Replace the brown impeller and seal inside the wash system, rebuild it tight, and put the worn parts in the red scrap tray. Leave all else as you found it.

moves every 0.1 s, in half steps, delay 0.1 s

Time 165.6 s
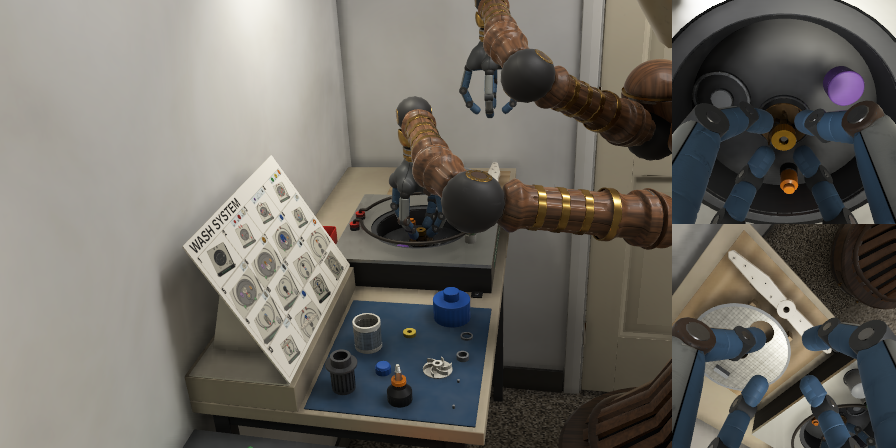C525 R589640713500600500474500403055t500463679i537500679m500538679r463500679e590594613 L531686633501600500433500426036t500528679i527500679m500473679r473500679e548625531

L503498499500592500500
L502498501501594503500e496516507
L502498501501594503500
L503496499500592500500e497514505
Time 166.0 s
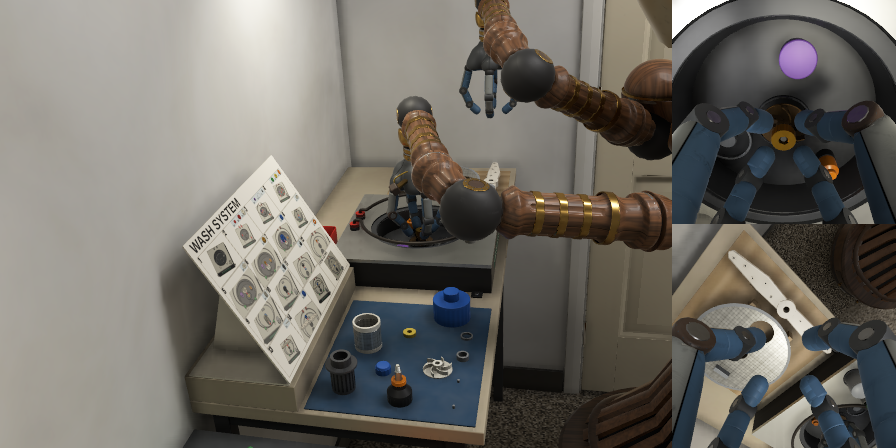C525 R589640713500600500474500403055t500463679i537500679m500538679r463500679e590594613 L531686633500600500401500488036t500528679i527500679m500473679r473500679e547629531

L503498499500592500500
L503498499500592500500e497516505
L503500499500592500500
L502498501500594500500e498514504
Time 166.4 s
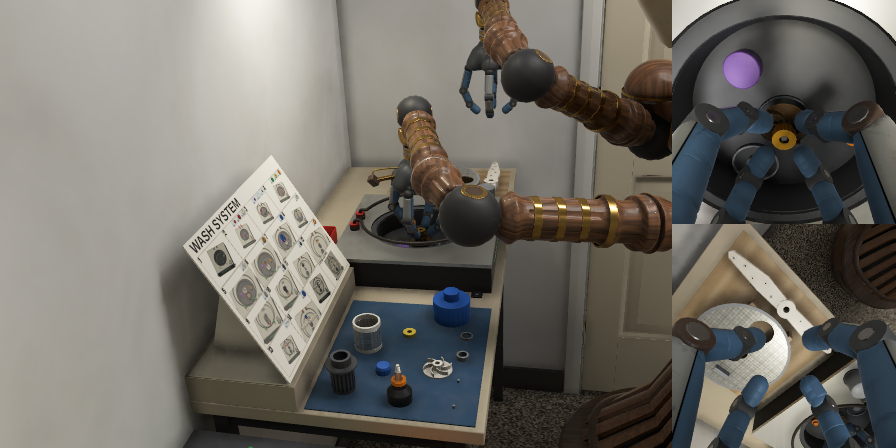C525 R589640713500600500474500403055t500463679i537500679m500538679r463500679e590594613 L531686633501600500417501556036t500528679i527500679m500473679r473500679e546632532

L502498501500576500500
L503498499499538502500
hold
hold
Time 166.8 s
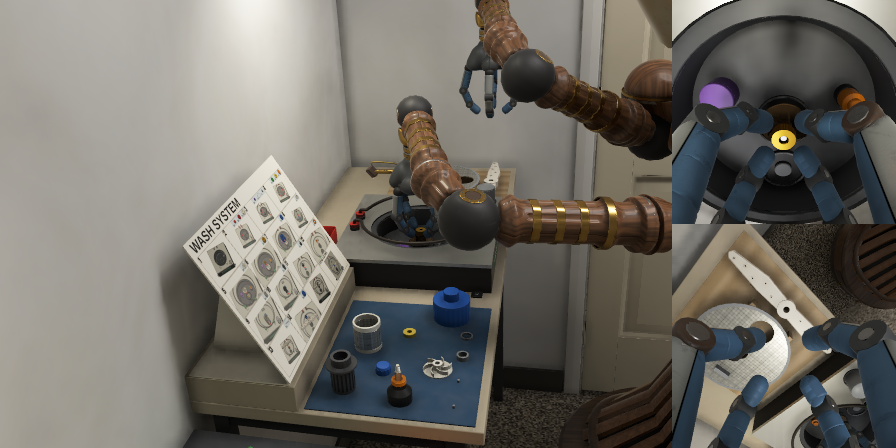C525 R589640713500600500474500403055t500463679i537500679m500538679r463500679e590594613 L531686633500600500449501586036t500528679i527500679m500473679r473500679e546634532

L502498501500496500500t500498500i498500500m500502500r502500500
L502498501500494500500t500495500i495500500m500505500r505500500
L503498499500494500500
L501498498502492501500t500495500i495500500m500505500r505500500
